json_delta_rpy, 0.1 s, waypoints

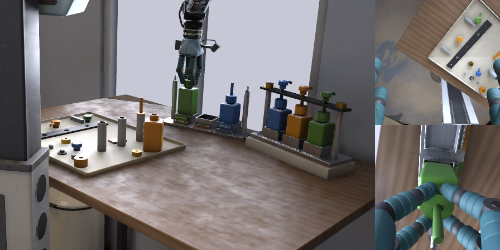R 581 -344 148, -1 1 -100, -96 27 2, 2, tips 20 -7 129, 19 11 130, -19 10 130, -19 -10 130. L 472 145 453, 0 0 -100, 0 -100 0, 112, tips 19 66 131, 19 -66 131, -19 -66 131, -19 66 131. Base. Camera -1075 -464 478, 96 7 -28, 9 -99 6

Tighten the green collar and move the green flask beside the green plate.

{"right": {"position": {"x": -0.5, "y": -0.2, "z": -21.5}, "rotation": {"roll": -0.1, "pitch": -0.1, "yaw": -0.2}, "grip": 0.00, "thumb": {"thumb_x": -2.0, "thumb_y": 16.1, "thumb_z": -8.8}, "index": {"index_x": 0.0, "index_y": -27.8, "index_z": -16.9}, "middle": {"middle_x": 0.0, "middle_y": -26.2, "middle_z": -15.4}, "ring": {"ring_x": 0.0, "ring_y": 26.7, "ring_z": -15.9}}, "left": {"position": {"x": 0.5, "y": -0.2, "z": -0.5}, "rotation": {"roll": -0.1, "pitch": 0.0, "yaw": 0.0}}, "base": {"forward": 0.0, "left": 0.1, "turn_left": 0.0}}
